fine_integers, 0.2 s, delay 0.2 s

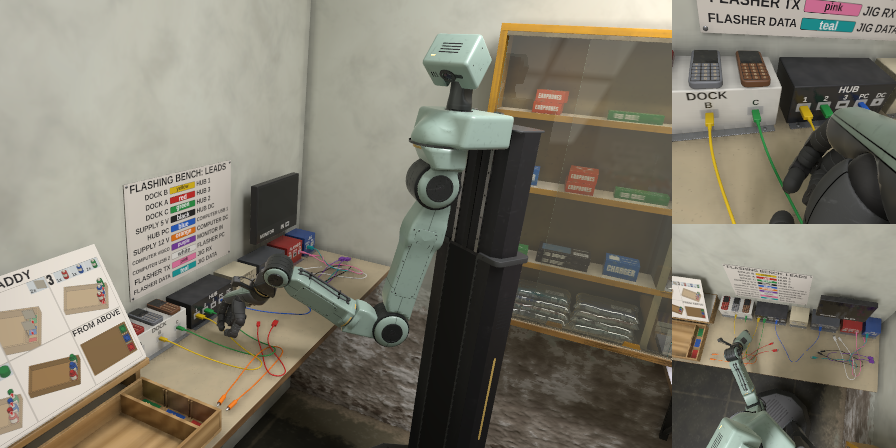R 542 -238 73, 39 12 -91, 5 -99 -11, 9, tips 22 36 128, 24 77 131, 8 52 90, -13 48 80. Base. Camera 895 952 817, -47 -82 -31, -88 47 7
54227,-23818,7333,-29621,-372,-6110,888,2185,3642,12830,2367,7656,13051,819,5224,8958,-1341,4812,7973,0,0,0

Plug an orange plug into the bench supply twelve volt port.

55706,-17752,7238,-28431,-5696,-5855,865,2185,3673,12833,2365,7661,13046,814,5207,8936,-1344,4812,7983,22,0,-4
